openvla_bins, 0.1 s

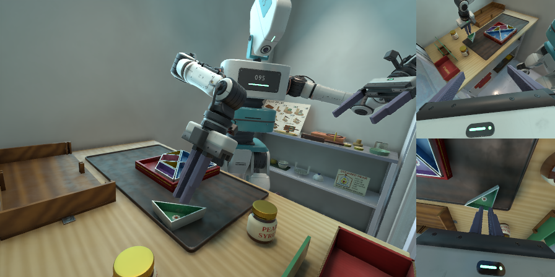R -59 132 453, -42 91 1, 67 32 -67, 15. L 464 -74 620, -79 61 2, -16 -24 96, 128. Camera 321, 9 -96 -25

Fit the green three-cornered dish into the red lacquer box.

130 130 124 126 129 131 29 128 128 128 128 128 128 255
